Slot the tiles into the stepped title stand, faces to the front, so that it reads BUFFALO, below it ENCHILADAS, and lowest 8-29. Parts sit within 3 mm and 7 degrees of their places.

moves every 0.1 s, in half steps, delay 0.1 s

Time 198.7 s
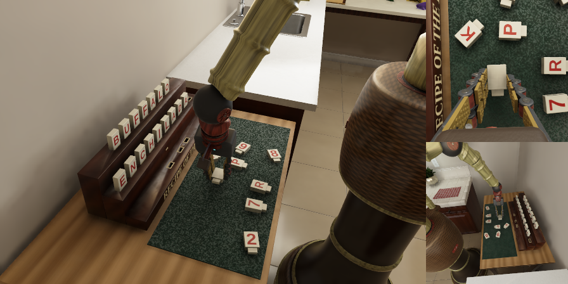C536 R508648413512595529596497471033e559497411

R497478511447498472500
R492486511437498475500
R492490511432500482500
R494492510427502491500
R493494508426506501500
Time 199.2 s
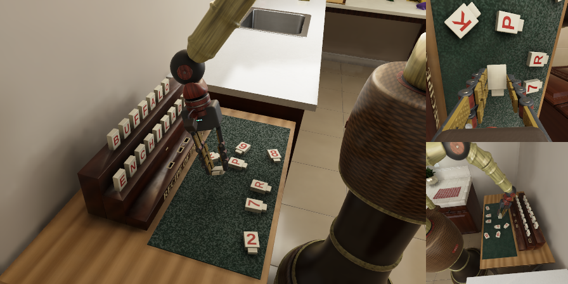C536 R506644416531593479592465484033e553497431

R492498511429508511500
R490500512431510519500
R492504511432512525500
R489508510434516533500
R491510509442518535500
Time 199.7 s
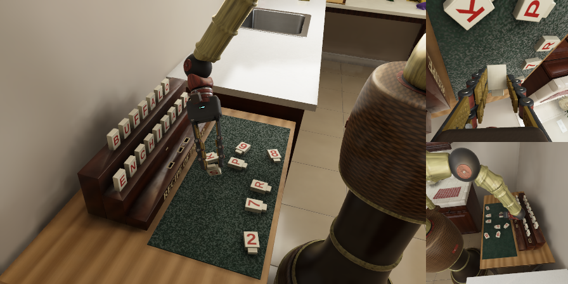C536 R503644418516565425597474499033e551509456

R494512510452520534500
R495514507464518530500
R498516505475512522500
R501514502485508515500
hold
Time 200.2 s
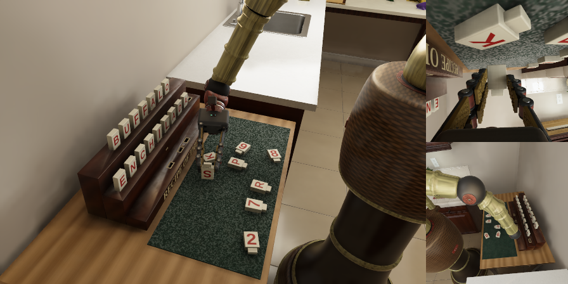C536 R500648420492536407600498490033e553528469

hold
hold
hold
hold
hold
R503500501
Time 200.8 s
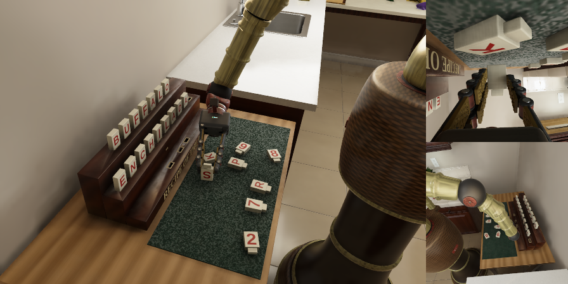C536 R500649420490534407599500489033e553530470

R503502501
R502504499
R502504499
R504504500
R503504501
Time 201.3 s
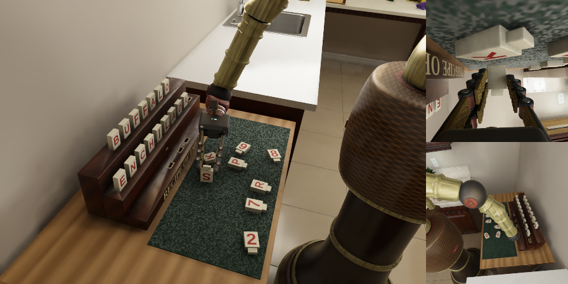C536 R500651420490534407599500489033e553531470

R503504501
R503504501
R503504501
R503504501
R503502501
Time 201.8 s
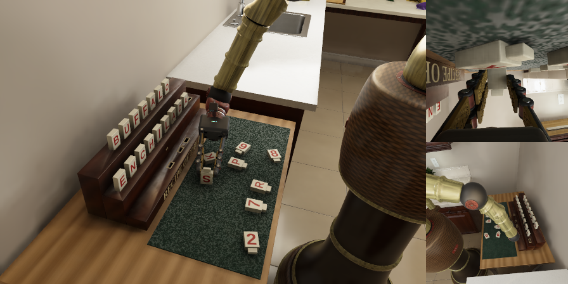C536 R500653420490534407599500489033e552534470

R502504499
R503496501500500500500
hold
R502496499
hold
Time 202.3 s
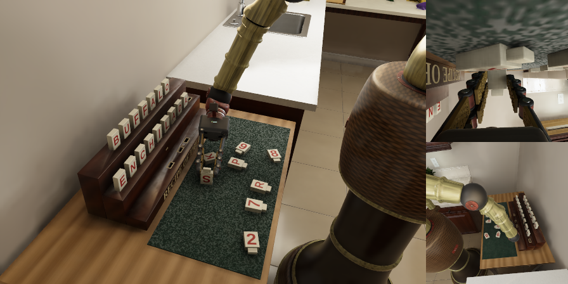C536 R500653420490534406599500489033e552534470

hold
hold
R504496500500500500510
hold
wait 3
R502496499
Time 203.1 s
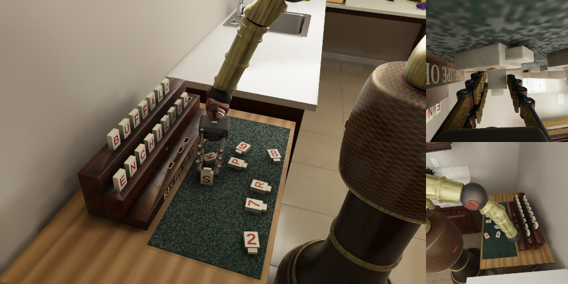C536 R500653420490534407599500489039e552534470

R503496501
R505490518
R507480539
R507462548502498495500
R509446547506496486500
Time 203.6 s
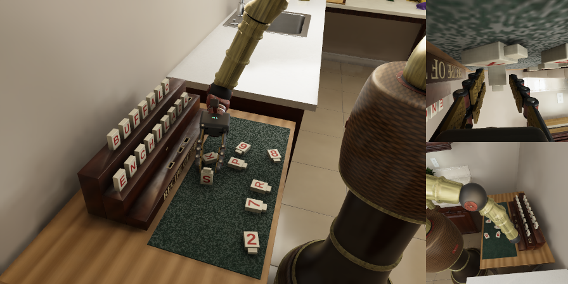C536 R501651425490534407599499489043e553533473

R507434526517488468500
R505432502527480449500
R501434481534474441500
R502444474539472441500
R501452472546470446500
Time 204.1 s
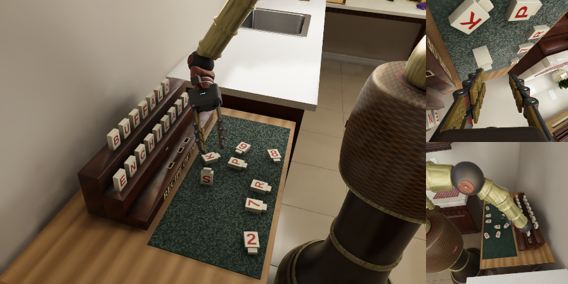C536 R502635428520552417593462499043e551516469

R503460471549470451500
R504468469552470457500
R505474466555470462500
R504478464559468466500
R502484465562468472500
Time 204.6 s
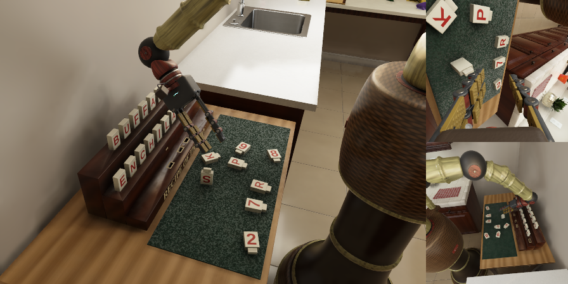C536 R502627420562566457570429494043e543514448

R502492465562468481500
R502498465564466489500
R502502465565466495500
R502506465564466502500
R501514468562464510500
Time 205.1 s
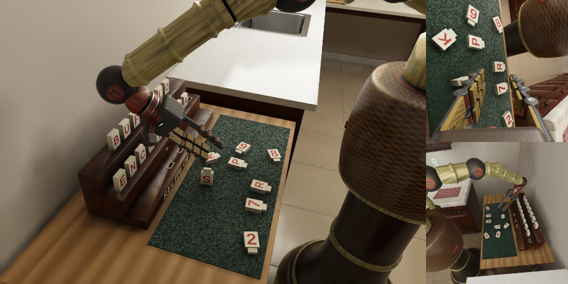C536 R500626411575564518566431470043e540528420

R499518469560462516500
R499526469559460521500
R499532469558460528500
R499540473552460534500
R500546478547458538500
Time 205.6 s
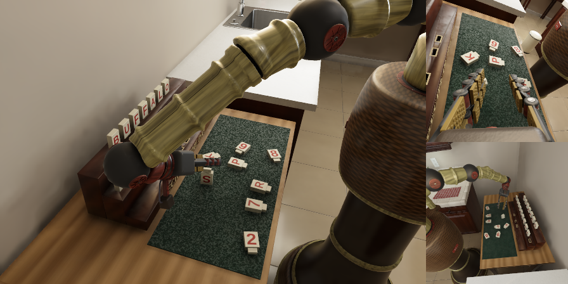C536 R499634403548550572587464467043e547541394

R499546485538460539500
R500546491529466534500
R503540501518476525500
R505534509510486515500
R503518505
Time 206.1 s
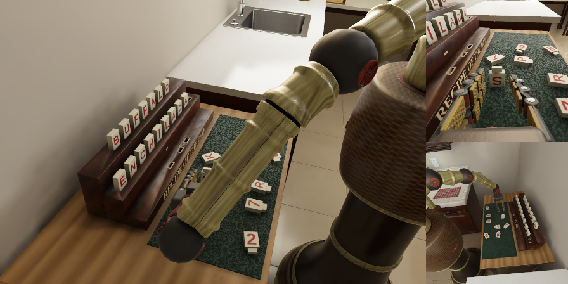C536 R498646400512535593599498488043e556551380

R505508504501498502500
hold
R504496500
R504494500
R507492505496498502500
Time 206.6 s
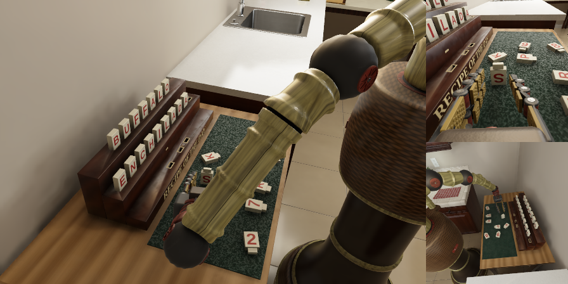C536 R498648401510534593599500489043e557553380

R513492511490496503500
R513492516
R511500521496500500500
R507508526
R502506526
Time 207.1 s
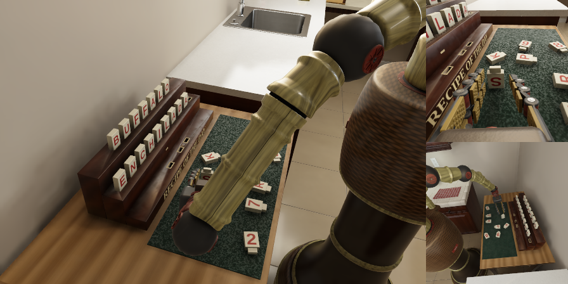C536 R500648405508539592600500491043e557545381

R505506527
R506506524500500500482
R507502517
hold
hold
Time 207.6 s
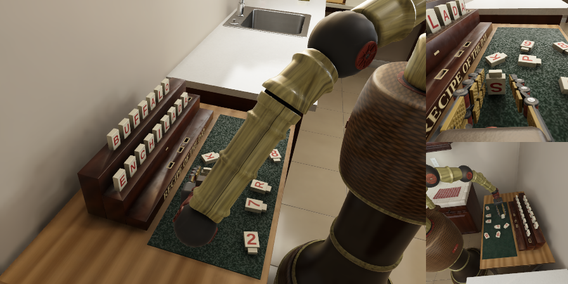C536 R500651410509539592600500491041e556545384

hold
hold
R503496501
hold
hold
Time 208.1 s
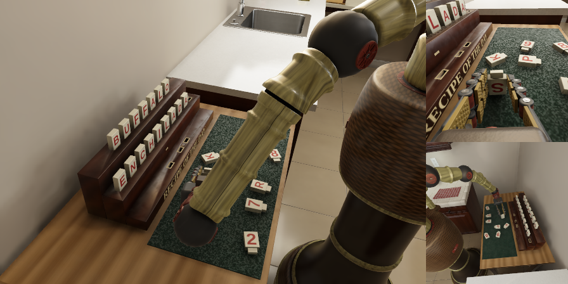C536 R500651410509539592600500491033e556545384

R503478501
R503456501
R504450503488510499500
R508462507474522498500
R507476510459532499500
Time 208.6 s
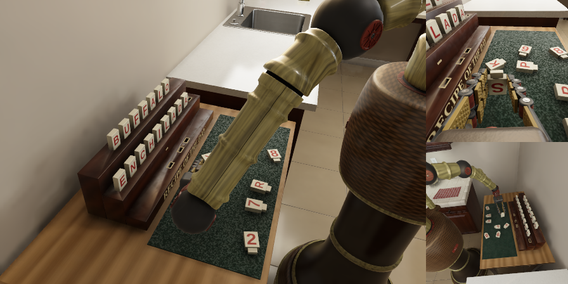C536 R500644410513544589599499486033e555537385

R507486512446538501500
R506492515438536503500
R506496515435532505500
R507502514433528510500
R507504512434524517500
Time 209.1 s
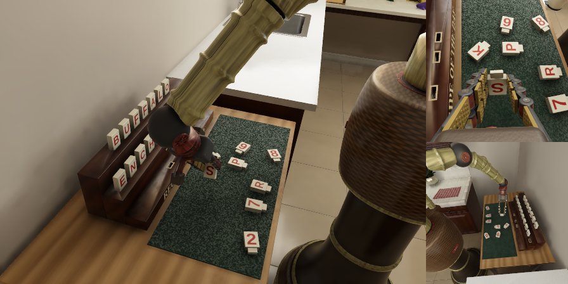C536 R501642414532581549591487462033e551513403

R506506511435518523500
R504508512435512527500
R502510512438508533500
R500512513444504539500
R500512513453502539500
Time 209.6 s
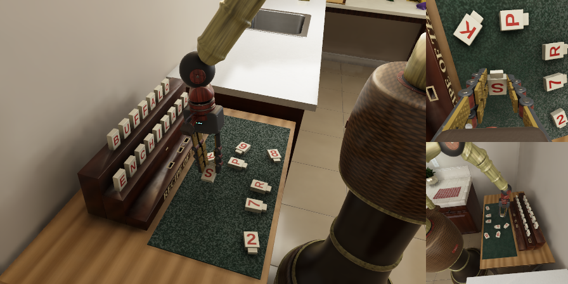C536 R502646417513599492590485460033e557493427

R500514513461500537500
R501518511471498531500
R502518508483498523500
R502512504491498514500
R501504502
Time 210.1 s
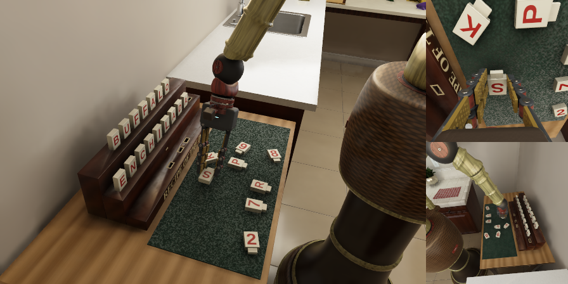C536 R501650419487593464593499464033e565495441

R503498501498500501500
hold
hold
R503500501
R503502501
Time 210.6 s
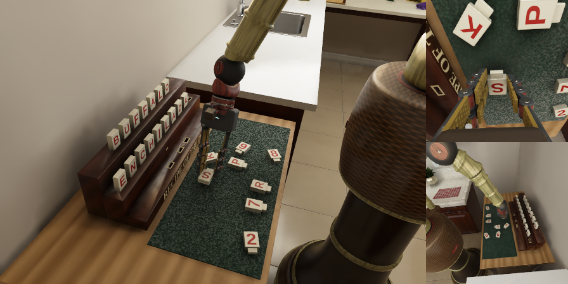C536 R501651419486592463593500464033e565496442

R503504501
R503504501
R504504500
R503504501
R503504501
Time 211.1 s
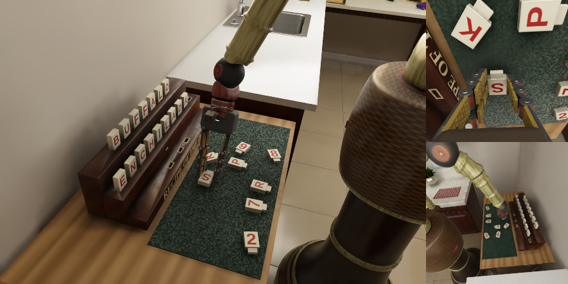C536 R501653419486592463593500464033e565497442

R504504500
R504504500
R503504501
R503504501
R503504501
